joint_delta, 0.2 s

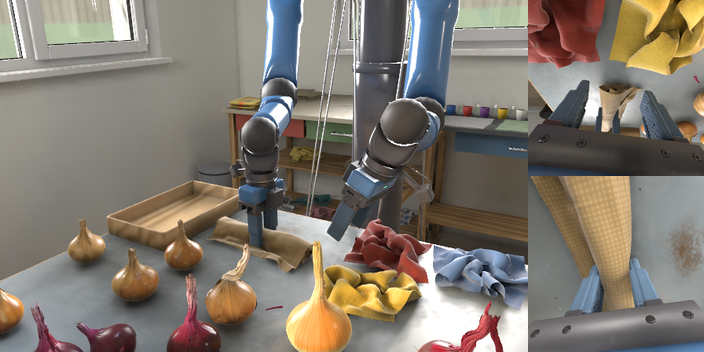R joints -28 30 61 0 -91 -59, 551 34 20, 0 0 -100, -100 6 0, 36. L joints 13 20 87 26 -109 -98, 550 232 95, 4 -42 -91, 100 -4 6, 70. Torso joints 656. Base. Camera 1262 589 452, -75 -58 -31, -60 80 -3

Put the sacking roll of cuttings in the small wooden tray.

R500501498500501500497 L500501499500500500500 B500500500
